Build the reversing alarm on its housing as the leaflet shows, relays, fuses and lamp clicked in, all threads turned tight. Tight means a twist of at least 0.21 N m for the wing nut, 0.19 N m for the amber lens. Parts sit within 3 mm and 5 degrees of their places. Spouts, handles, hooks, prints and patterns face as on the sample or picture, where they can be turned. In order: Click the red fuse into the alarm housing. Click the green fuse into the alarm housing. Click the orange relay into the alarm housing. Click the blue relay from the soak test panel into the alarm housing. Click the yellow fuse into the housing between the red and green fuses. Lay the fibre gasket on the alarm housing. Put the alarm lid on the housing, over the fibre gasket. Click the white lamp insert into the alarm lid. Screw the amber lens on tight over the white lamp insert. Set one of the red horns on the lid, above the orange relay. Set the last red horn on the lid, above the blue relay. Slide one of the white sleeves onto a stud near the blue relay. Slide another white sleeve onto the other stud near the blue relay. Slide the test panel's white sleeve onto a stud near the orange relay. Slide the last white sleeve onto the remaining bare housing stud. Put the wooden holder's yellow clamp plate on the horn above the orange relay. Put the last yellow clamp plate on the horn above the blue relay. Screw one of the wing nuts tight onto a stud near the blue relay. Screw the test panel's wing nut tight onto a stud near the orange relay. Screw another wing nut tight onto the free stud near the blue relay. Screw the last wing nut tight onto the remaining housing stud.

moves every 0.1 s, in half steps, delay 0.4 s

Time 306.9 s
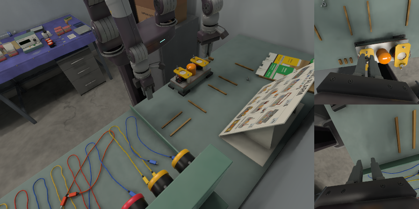C550 R472635378500600501554501416027e455513400 L548622427500600500407500464013e524510462

L500524502
L500528502498500500500
L498526502
L498518504
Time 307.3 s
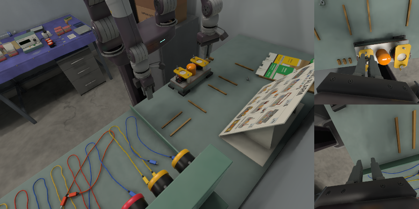C550 R472635378500600501554501416027e455513400 L548622427500600500407500464013e524510461

L498510502
L498508502
L500508502
L500508502
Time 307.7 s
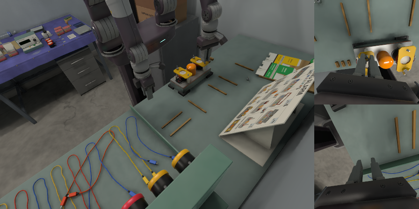C550 R472635378500600501554501416027e455513400 L548628427500600499407500464013e526513459

hold
hold
L500502502
L500496502
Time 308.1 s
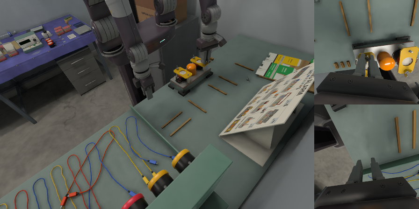C550 R472635378500600501554501416027e455513400 L548629427500600499407500464013e527514458

L500490502502500500500
L498488502
L496496502
L498506502
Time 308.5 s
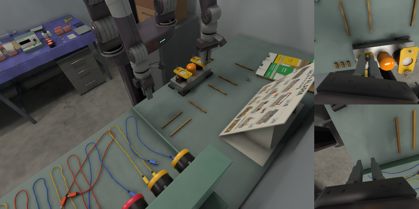C550 R472635378500600501554501416027e455513400 L548629427500600499407500464013e527514459

L500512502
L500510502
L498508502
hold
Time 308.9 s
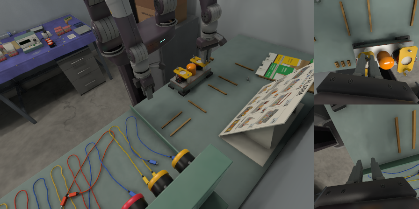C550 R472635378500600501554501416027e455513400 L548629427500600500407500464013e526513458

hold
L498496502
L498486502
L500474500
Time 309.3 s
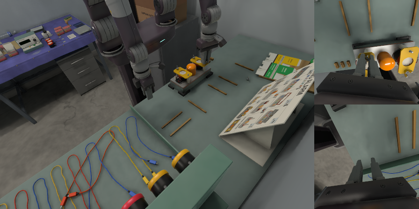C550 R472635378500600501554501416027e455513400 L548629427500600500407500464013e527514458

L498468502
L498470502
L498476502
hold
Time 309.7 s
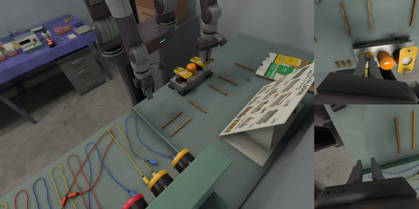C550 R472635378500600501554501416027e455513400 L548627427500600500407500464013e526512460

L500496502
hold
hold
hold
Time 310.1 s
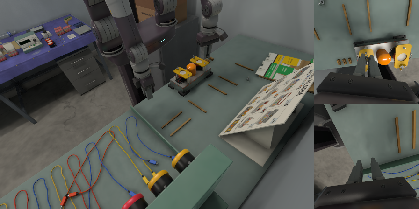C550 R472635378500600501554501416027e455513400 L548622427500600500407500464013e524510462

hold
hold
L500500502
hold
L500498502
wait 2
L500512502
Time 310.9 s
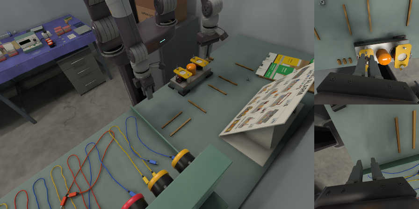C550 R472635378500600501554501416027e455513400 L548622427500600500407500464013e524510462

L500524502498500500500
L500526502498502500500
L498524502498502498500
L498518502
L498512502
L498510502
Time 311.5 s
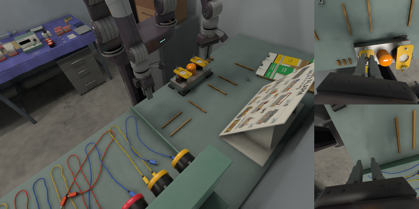C550 R472635378500600501554501416027e455513400 L549626427500600500407500464013e526512460

L498508502
hold
L500500500
hold
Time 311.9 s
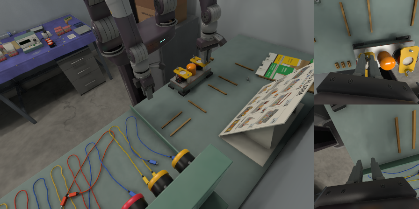C550 R472635378500600501554501416027e455513400 L549630427500600499406500465013e527514458

hold
L500498500500546500500
L500498500500592500500
L498498500500608500500
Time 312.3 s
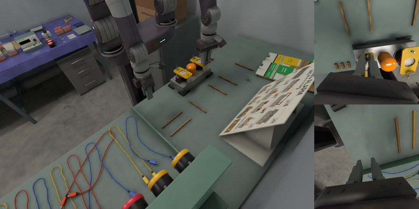C550 R472635378500600501554501416027e455513400 L549631427500600499406500465013e527514458

L498498500500610500500
L498498500500610502500
L498498500500608502500
L498498500500608500500
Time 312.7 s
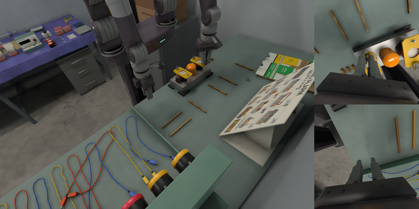C550 R472635378500600501554501416027e455513400 L549631427500600499400500508013e527514458

L498498500500610500500
L498498502500610502500
L498498502500610502500
L498498502500608500500
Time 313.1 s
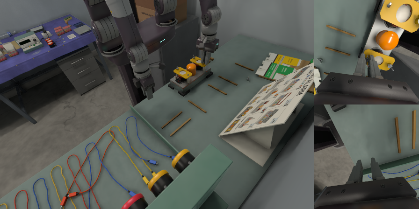C550 R472635378500600501554501416027e455513400 L548631427500600500438500578013e527515458

L498498502500608500500
L498498502500608500500
L498498502500608500500
L498498502500608500500
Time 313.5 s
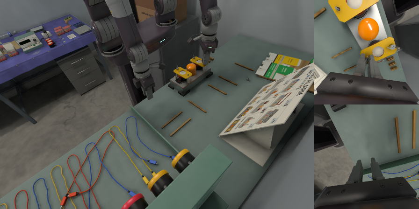C550 R472635378500600501554501416027e455513400 L548631427500600500517500599013e527515458

L498498502500608500500
L498498502500608500500
L498498502500608500500
L498498502500608500500
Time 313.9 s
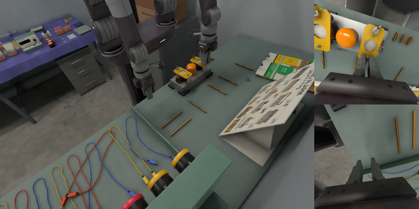C550 R472635378500600501554501416027e455513400 L549631427501600501584499555013e527514457

L498498502500608500500
L498498502500608500500
L498498502502608500500
L498498502502608500500
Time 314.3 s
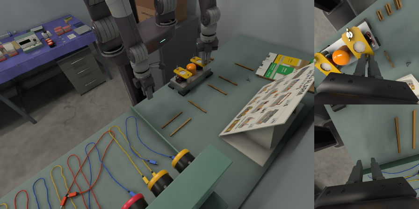C550 R472635378500600501554501416027e455513400 L549631427502600500597499475013e527514458

L498498502500608500500
L498498502500610500500
L498498502500610500500
L498498502500608502500
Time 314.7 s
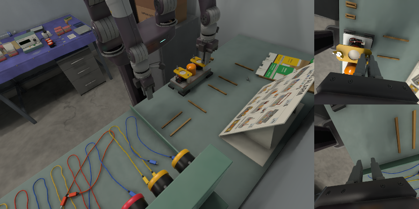C550 R472635378500600501554501416027e455513400 L549631427502600500548499412013e527514458

L498498502502600500500
L498498502500562500500
L498498502500522500500
hold
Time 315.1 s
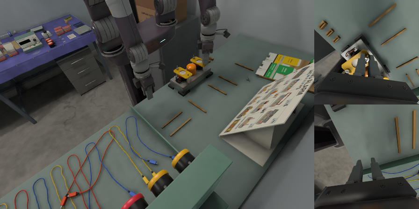C550 R472635378500600501554501416027e455513400 L549631427501600499468499405013e527514458

hold
L498498502500500500525
hold
hold
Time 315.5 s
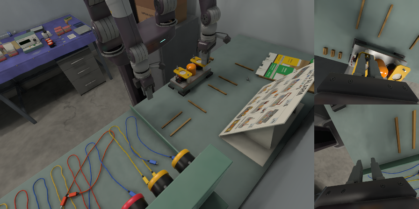C550 R472635378500600501554501416027e455513400 L549631427501600499435500424013e527514458

hold
L500498502500474500500
L500498502500430500500
L500498502500402500500
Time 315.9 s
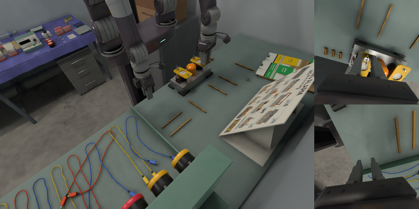C550 R472635378500600501554501416027e455513400 L548631427501600499434500424038e527514458

L498498502500394500500
L498498502500392500500
L498498502500392500500
L500498502500392500500
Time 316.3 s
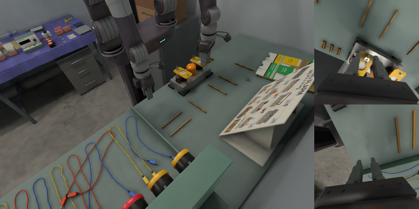C550 R472635378500600501554501416027e455513400 L549631427501600499464499407038e527514458

L500498502500392500500
L498498500500392500500
L498498500502392500500
L498500502502392500500
